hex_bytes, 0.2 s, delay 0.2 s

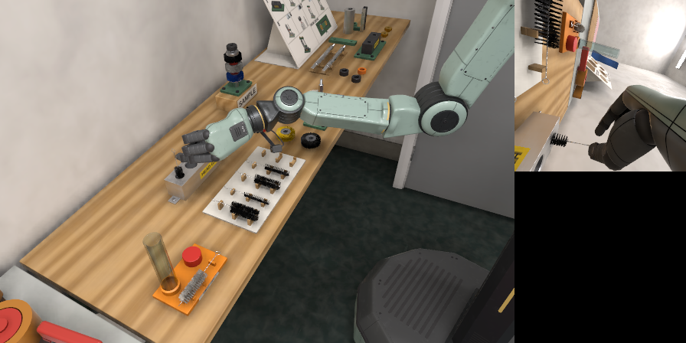R -203 550 697, -92 33 21, -29 -23 -93, 5, tips 19 39 149, 21 74 150, 8 53 89, -13 49 80. Base. Camera 684, -4 67 75, 100 7 0

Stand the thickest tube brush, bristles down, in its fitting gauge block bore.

87A81177A8179B5886F44800800800800800800800800800800800800800800800
